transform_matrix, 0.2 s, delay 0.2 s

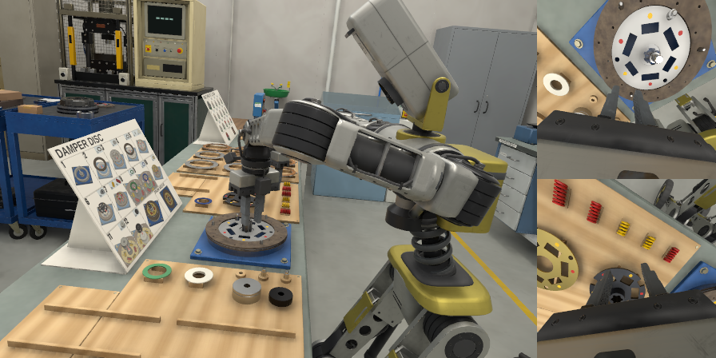R 340 -365 68, 0 0 -100, -57 82 0, 50. L 401 -22 91, 1 0 -100, -82 -57 0, 26. Base. Camera 412 813 457, -5 -95 -30, -100 3 8
right matrix: -0.823 -0.569 0.001 0.340 -0.569 0.823 0.003 -0.365 -0.002 0.002 -1.000 0.068; gripper: 0.050
left matrix: 0.568 -0.823 0.006 0.401 -0.823 -0.569 -0.003 -0.022 0.006 -0.003 -1.000 0.091; gripper: 0.026
base: 0.000 0.000 0.000

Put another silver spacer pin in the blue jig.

right matrix: -0.823 -0.568 0.002 0.340 -0.568 0.823 0.002 -0.365 -0.002 0.001 -1.000 0.069
left matrix: 0.569 -0.822 0.000 0.373 -0.822 -0.569 0.002 0.070 -0.001 -0.001 -1.000 0.054
